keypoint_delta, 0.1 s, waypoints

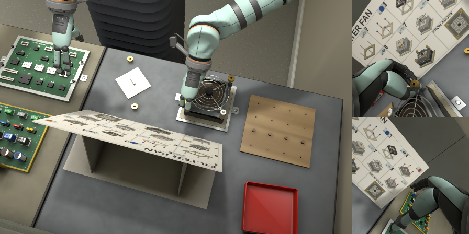R -251 688 459, 0 100 0, -25 0 -97, 81, tips 13 -10 103, 18 89 104, 3 90 105. L 29 833 406, -1 100 1, 24 -1 97, 13, tips 12 -27 104, 20 -52 105, 5 -51 104. Base. Camera 933, 0 92 39, 100 0 0

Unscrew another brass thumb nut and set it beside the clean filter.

R499500500500501499500501499 L500499500479501481520500514t501489497i499505499m500506498 B501499500
